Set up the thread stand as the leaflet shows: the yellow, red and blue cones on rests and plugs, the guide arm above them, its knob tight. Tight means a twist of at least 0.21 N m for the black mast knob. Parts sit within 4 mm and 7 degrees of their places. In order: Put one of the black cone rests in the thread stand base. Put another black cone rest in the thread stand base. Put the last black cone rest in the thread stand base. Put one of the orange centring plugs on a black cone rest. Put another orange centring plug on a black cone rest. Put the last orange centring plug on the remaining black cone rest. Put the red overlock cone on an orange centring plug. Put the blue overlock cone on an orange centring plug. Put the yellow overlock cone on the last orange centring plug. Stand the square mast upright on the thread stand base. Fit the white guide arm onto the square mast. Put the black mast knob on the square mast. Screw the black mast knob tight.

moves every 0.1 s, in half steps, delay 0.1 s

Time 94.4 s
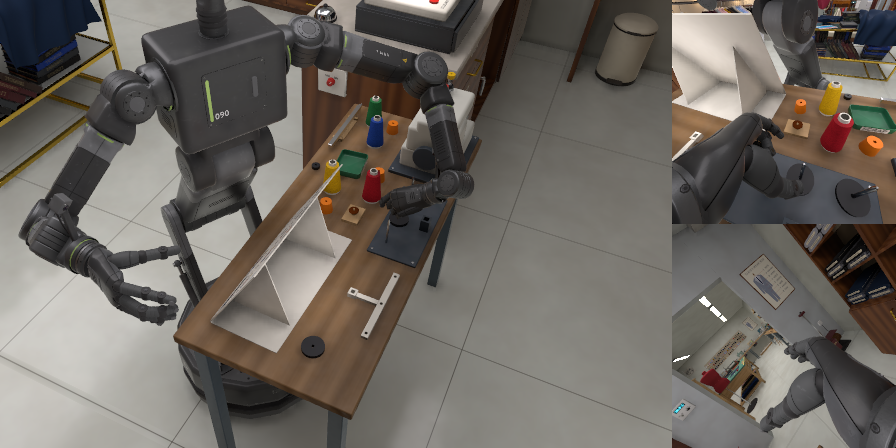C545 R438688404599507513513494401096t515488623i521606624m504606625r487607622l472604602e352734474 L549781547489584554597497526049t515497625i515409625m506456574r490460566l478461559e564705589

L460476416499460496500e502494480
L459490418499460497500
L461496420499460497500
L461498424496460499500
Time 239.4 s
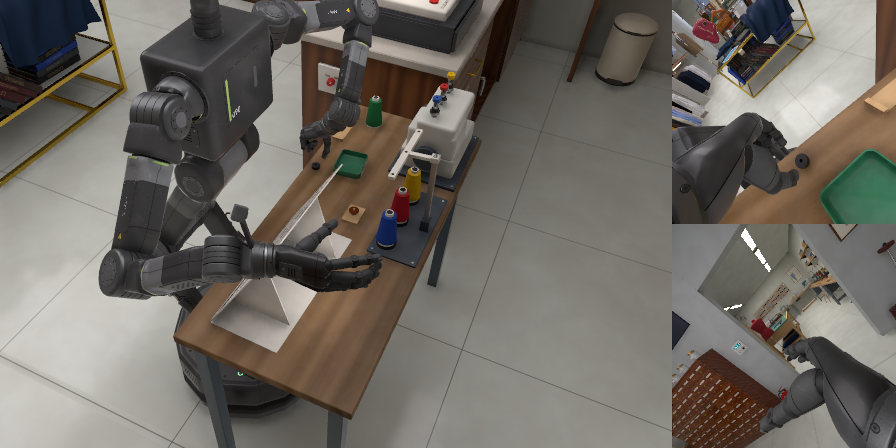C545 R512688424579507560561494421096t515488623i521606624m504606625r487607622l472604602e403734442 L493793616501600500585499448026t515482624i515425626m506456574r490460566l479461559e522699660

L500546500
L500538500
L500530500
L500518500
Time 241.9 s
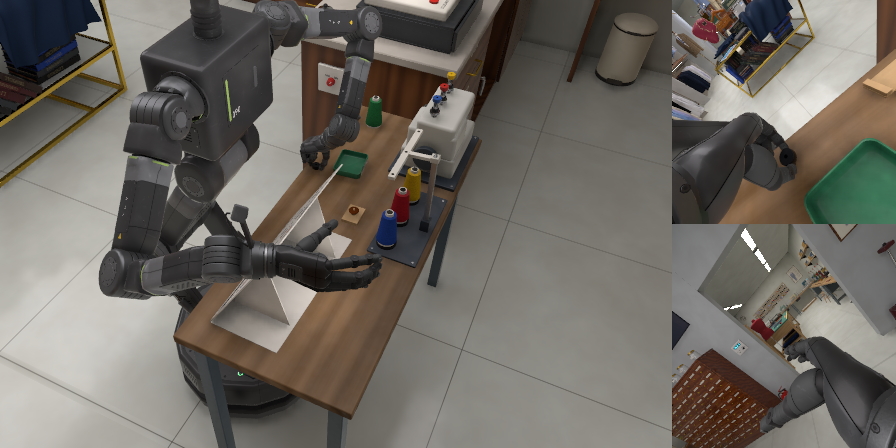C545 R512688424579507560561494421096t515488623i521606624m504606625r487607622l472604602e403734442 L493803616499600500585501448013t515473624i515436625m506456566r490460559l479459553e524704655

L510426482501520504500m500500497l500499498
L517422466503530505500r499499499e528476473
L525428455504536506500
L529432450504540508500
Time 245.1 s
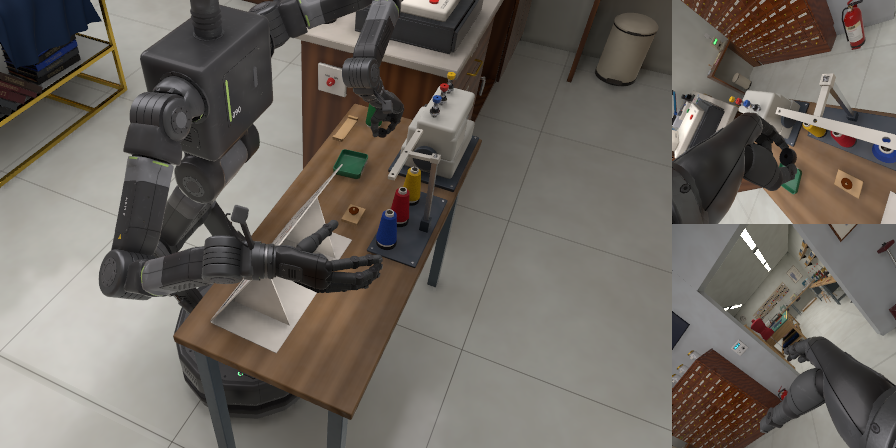C545 R512688423579507560561494421096t515488623i521606624m504606625r487607622l472604602e403734442 L539734567487599507411491455013t515473624i516436625m507455563r490458556l478458551e539659624

L538476481492538498500
L540476479492540498500
L543476478492540498500
L543478478492540498500
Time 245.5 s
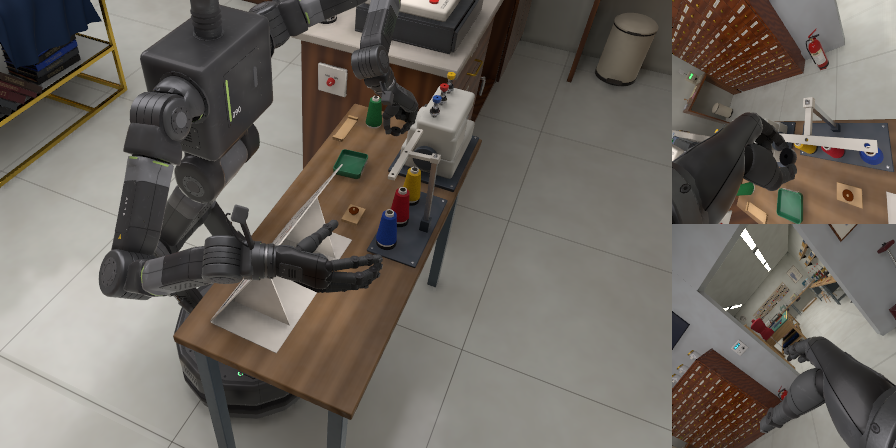C545 R512688423579507560561494421096t515488623i521606624m504606625r487607622l472604602e403734442 L547730563489599506402490481013t515473624i516436625m507455563r490458556l478458551e537658630

L543482478493538496500
L545484479493538496500
L547486477495538496500
L550488476493540496500
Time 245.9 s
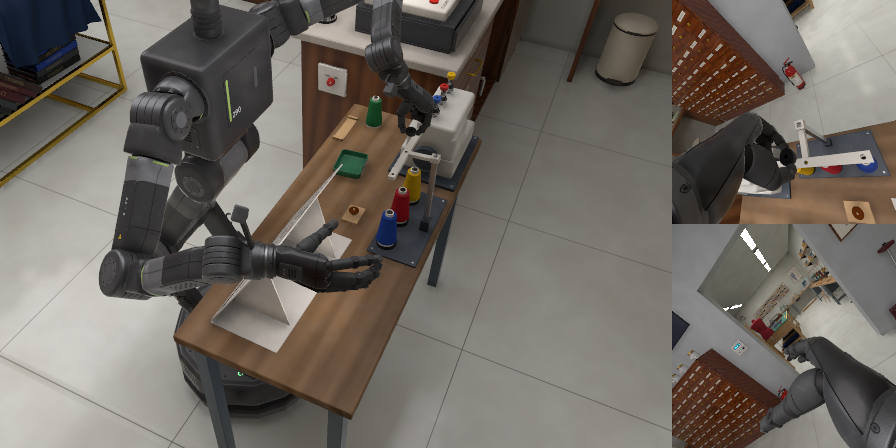C545 R513688423579507560561494421096t515488623i521606624m504606625r487607622l472604602e403734442 L556726558493600504401492509013t515473624i516436625m507455563r490458556l478458551e535659636

L552496477494540494500
L552502477494540494500
L549514480494536494500
L542524482496532494500
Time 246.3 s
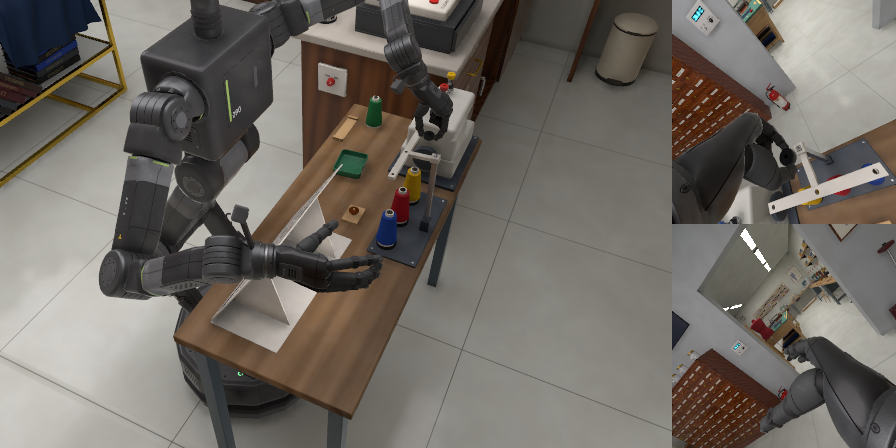C545 R513688423579507560561494421096t515488623i521606624m504606625r487607622l472604602e403734442 L567726552497600502407496536013t515473624i516436625m507455563r490458556l478458551e535662638

L525530489496526494500
L510528495497518497500
L502518501499510497500
hold
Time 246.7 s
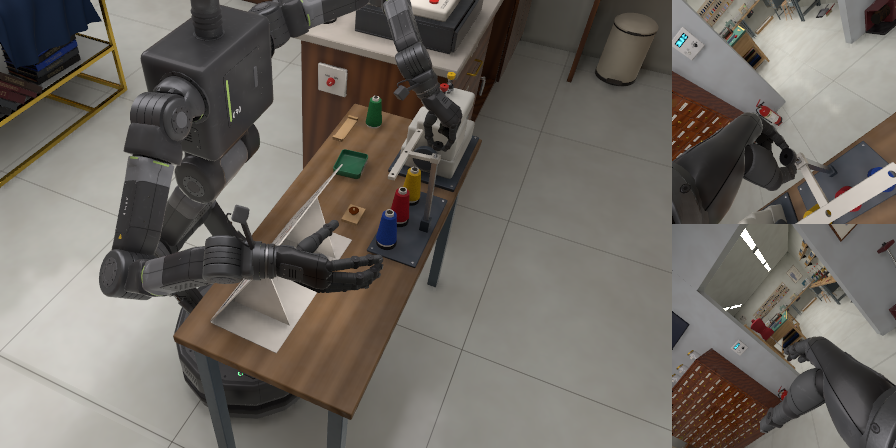C545 R513688423579507560561494421096t515488623i521606624m504606625r487607622l472604602e403734442 L572732550500600500414500552013t515473624i516436625m507455563r490458556l478458551e536667639

L497498501498500499500
hold
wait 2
L499498504
hold
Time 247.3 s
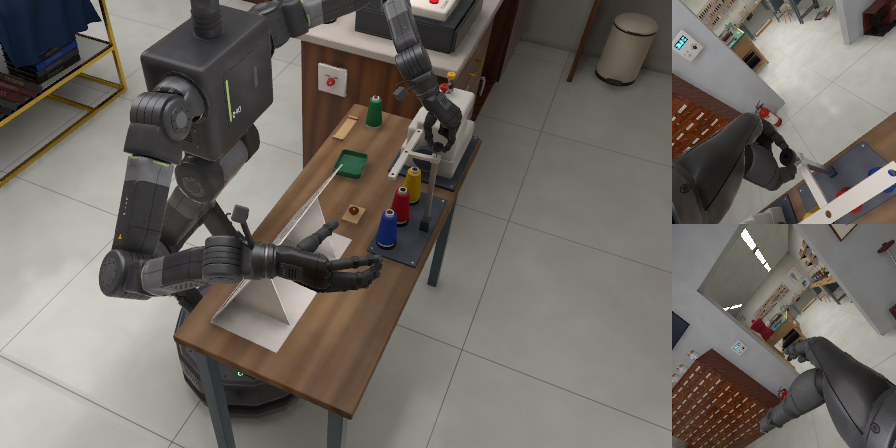C545 R513688423579507560561494421096t515488623i521606624m504606625r487607622l472604602e403734442 L572732550500600500414500552013t515473624i516436625m507455563r490458556l478458551e535667639

Lt502489498r500499500
hold
hold
L497500501
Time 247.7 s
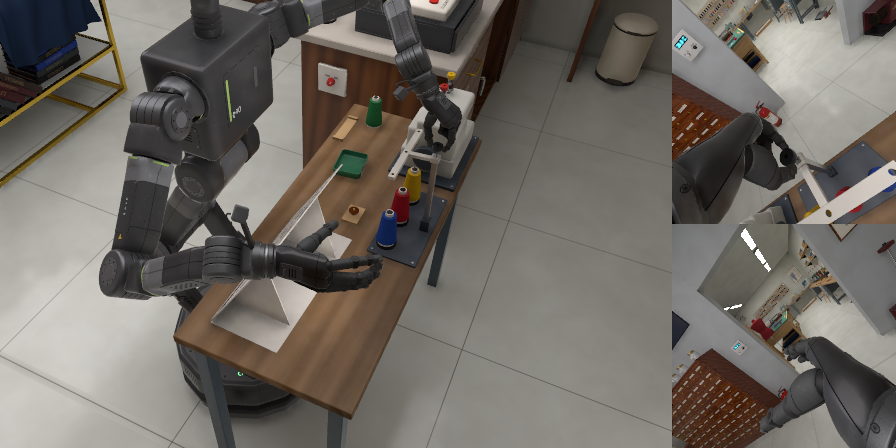C545 R513688423579507560561494421096t515488623i521606624m504606625r487607622l472604602e403734442 L572732550500600500414500552013t515474624i516436625m507455563r490457556l478458551e535667640

L497504503499500497500
L495508503499500496500
L495510503498500493500
L496510501
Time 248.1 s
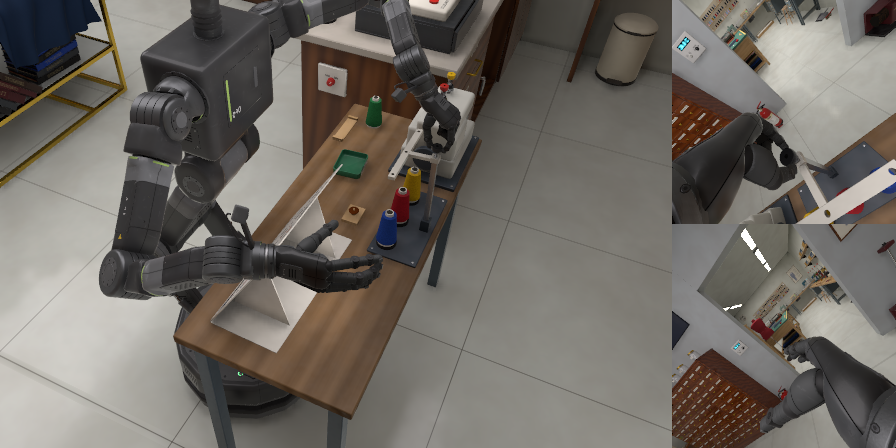C545 R513688423579507560561494421096t515488623i521606624m504606625r487607622l472604602e403734442 L572734550503600499414503552013t515474624i516436625m507455563r490457556l478458551e535668640

L499510502
L499510502
L499510502
L499508502
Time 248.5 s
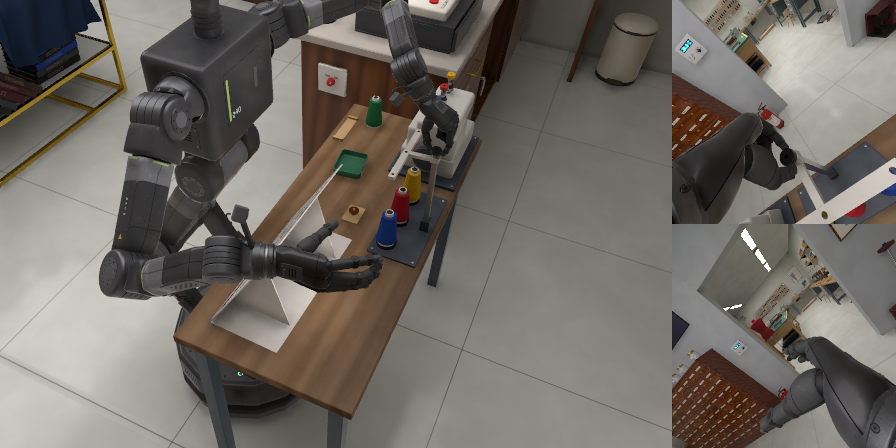C545 R513688423579507560561494421096t515488623i521606624m504606625r487607622l472604602e403734442 L572736550504600499414504552013t515473624i516436625m507455563r490457556l478458551e536669640

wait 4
L499498502
hold
hold
hold
Lt501495499i501505499m500500501r500500501l500500501
Lt500504500i500496500m500500502r500501502
Lt500505500i500495500m500500503l500501502
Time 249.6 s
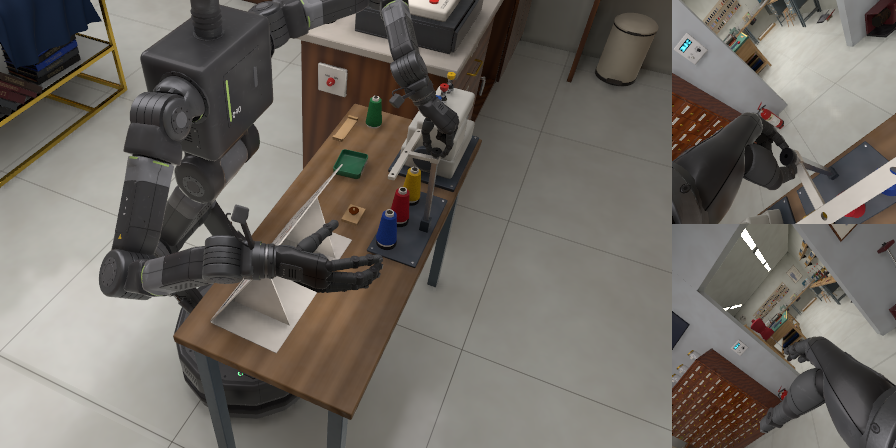C545 R513688423579507560561494421096t515488623i521606624m504606625r487607622l472604602e403734442 L572736550504600499414504552014t516474624i516435626m507455563r490457557l478458551e536670640

Lr500501502l501501502
L497498501501500498500t501502500i499498500m500500502r500500502
Lt502501500m500500502r500500502l501500502
Lt502499500i499501500r500500502
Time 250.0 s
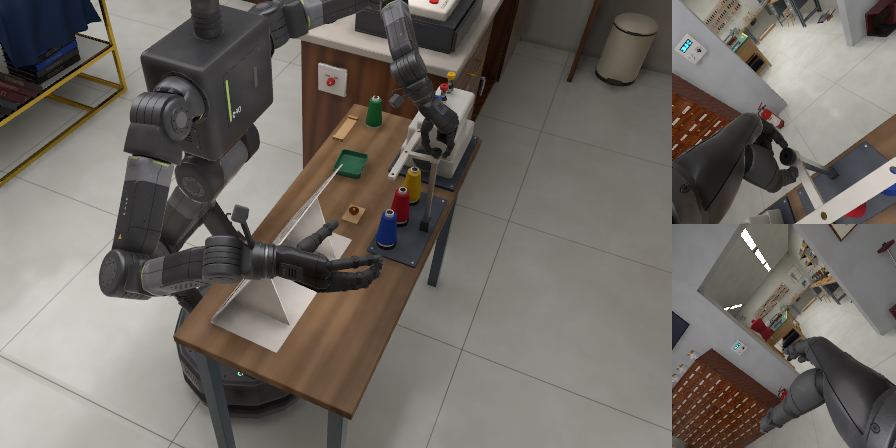C545 R513688423579507560561494421096t515488623i521606624m504606625r487607622l472604602e403734442 L572736550504600499414504552020t516478624i515431626m507455566r490458560l478459554e536670640

Lt501495500i500505500m500500502
Lt500490499i501510499
Lt500487498i502513498r500500501
Lt497490498i502512497l500500501
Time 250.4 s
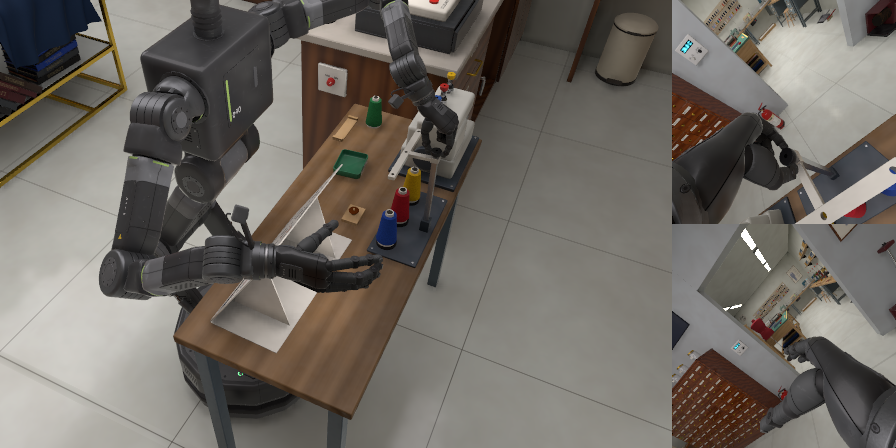C545 R513688423579507560561494421096t515488623i521606624m504606625r487607622l472604602e403734442 L572736550504600499414504552013t517473624i515435626m507455568r490458561l479459555e536669640

Lt497490498m500500501
Lt496490498i503511497
Lt496489498i505512497
Lt495488498i505512497
